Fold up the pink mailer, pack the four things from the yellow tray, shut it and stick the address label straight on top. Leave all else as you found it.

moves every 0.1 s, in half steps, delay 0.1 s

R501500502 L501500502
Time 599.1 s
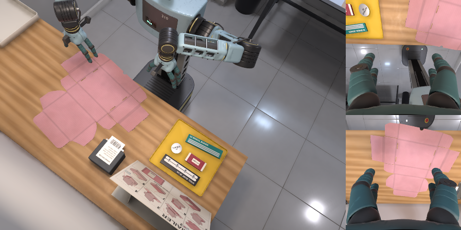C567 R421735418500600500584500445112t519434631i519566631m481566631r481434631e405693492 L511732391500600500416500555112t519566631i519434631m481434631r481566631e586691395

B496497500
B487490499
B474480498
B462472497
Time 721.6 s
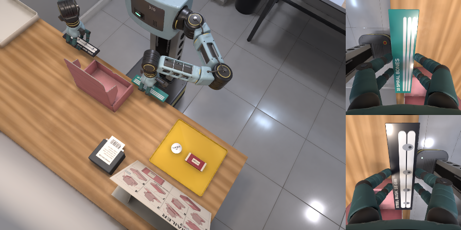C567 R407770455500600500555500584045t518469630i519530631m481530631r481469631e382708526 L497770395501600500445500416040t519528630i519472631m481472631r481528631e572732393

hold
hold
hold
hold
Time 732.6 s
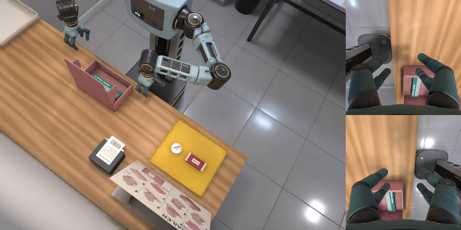C567 R406770455500600500556500583061t518461631i519539631m481539631r481462631e381708527 L495770395500600500444500417056t519536631i519464631m481464630r481536631e569731393

B500511500
B500520500
B500528500
B500536499
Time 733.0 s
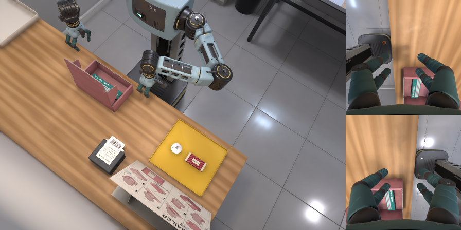C567 R409770453500600500556500583061t518461631i519539631m481539631r481462631e385708525 L497769393501600499444500417056t519536631i519464631m481464630r481536631e573731390

B500543499
B499550499
B499556500
B500561499
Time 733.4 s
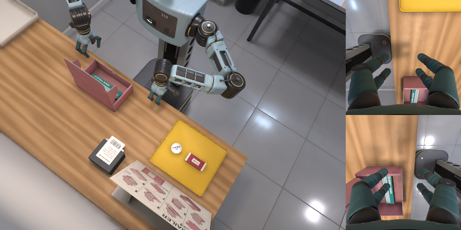C567 R423770444500600500556500583061t518461631i519539631m481539631r481462631e399708516 L512770384500600499444500417056t519536631i519464631m481464630r481536631e586731381

L504500500 B500566499
B500570499
B499572500
B500574500
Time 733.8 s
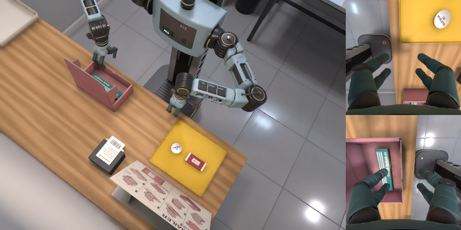C567 R445770429500600500556500583061t518461631i519539631m481539631r481462631e421708501 L534770369500600499444500417056t519536631i519464631m481464630r481536631e608731366

B500575499
B500575499
B499574499
B499572499
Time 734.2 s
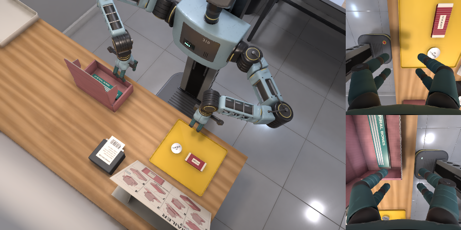C567 R470770412500600500556500583061t518461631i519539631m481539631r481462631e446708484 L559770352500600500444500417056t519536631i519464631m481464630r481536631e633731349

B499569499
B500565499
B500561500
B500556500
